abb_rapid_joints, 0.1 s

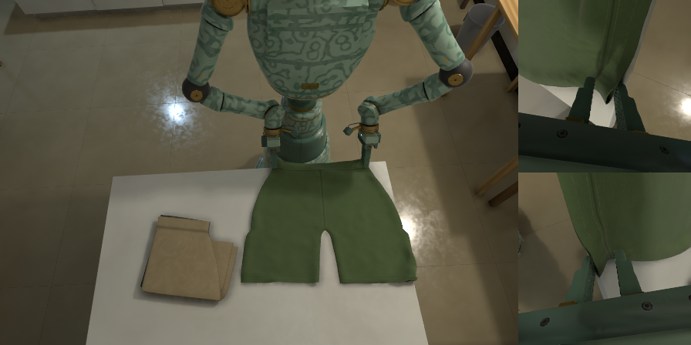R joints 27 31 -101 100 7 -84 40, 272 -126 30, 58 1 -82, 82 0 58, 26. L joints 42 43 -121 103 2 -76 53, 274 231 29, 58 0 -81, -81 0 -58, 26. Torso joints 479. Base. Camera 922 -146 1246, -45 -3 -89, 2 100 -4
T_ROB_R: MoveAbsJ [27.2,31.3,-101.2,99.6,7.5,-84.0,39.8], vmax, fine, tool0;
T_ROB_R: g_MoveTo 26.1;
T_ROB_L: MoveAbsJ [41.5,43.1,-120.8,103.4,2.4,-75.7,52.8], vmax, fine, tool0;
T_ROB_L: g_MoveTo 26.1;
Set_torso [478.8];
Set_base [0.0,0.0,0.0];

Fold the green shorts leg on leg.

T_ROB_R: MoveAbsJ [26.9,32.1,-101.7,102.2,8.0,-86.6,40.7], vmax, fine, tool0;
T_ROB_L: MoveAbsJ [41.0,44.2,-120.7,105.8,2.4,-77.6,52.9], vmax, fine, tool0;
Set_base [0.2,0.0,0.0];
